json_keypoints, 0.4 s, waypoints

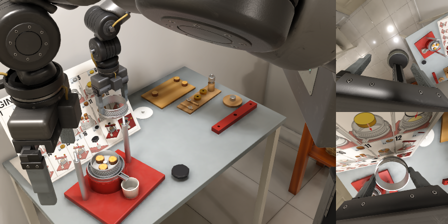R 583 -338 168, -1 0 -100, -71 -70 0, 85. L 547 283 518, 0 0 -100, 0 -100 0, 110. Base. Camera 375 672 909, 2 -79 -61, -100 -1 -2
{"right": {"points": [583.9, -338.2, 288.4, 620.7, -300.9, 168.3, 545.9, -374.8, 168.5]}, "left": {"points": [546.6, 282.9, 638.0, 546.6, 218.0, 517.9, 546.6, 348.0, 518.1]}, "base": [0.0, 0.0, 0.000]}

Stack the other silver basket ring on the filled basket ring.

{"right": {"points": [636.9, -258.2, 289.2, 668.6, -222.1, 169.1, 605.0, -294.5, 169.2]}, "left": {"points": [546.8, 283.3, 637.9, 546.8, 218.3, 517.9, 546.7, 348.3, 517.9]}}
